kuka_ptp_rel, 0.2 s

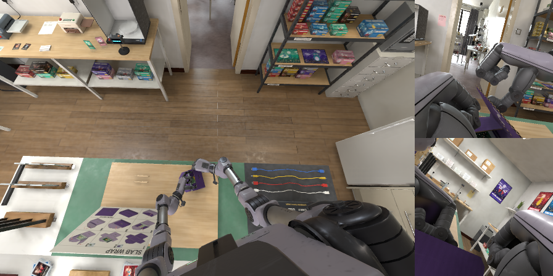R joints -2 -8 58 88 -48 -121, 358 24 73, 33 48 -81, 46 67 58, 8, tips 15 18 108, 22 42 64, 5 40 64, -11 38 59, -27 36 54. L joints -5 2 48 106 -51 -80, 283 43 51, 1 -81 -58, -96 15 -22, 22, tips 16 -4 125, 22 -42 64, 5 -40 63, -15 -95 121, -27 -36 54. Torso joints 760. Base. Camera 210 -19 1026, 31 -12 -94, -36 -93 0

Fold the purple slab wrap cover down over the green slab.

R: PTP_REL {A1 0.83, A2 0.11, A3 -2.09, A4 2.13, A5 0.16, A6 -2.01}
R: GRIP(8.0)
L: PTP_REL {A1 -0.57, A2 -0.24, A3 1.43, A4 -1.87, A5 1.73, A6 3.91}
L: GRIP(24.9)
L: SET_thumb({thumb_x -0.4, thumb_y 2.3, thumb_z -0.5})
L: SET_ring({ring_x -0.2, ring_y 1.4, ring_z 0.3})
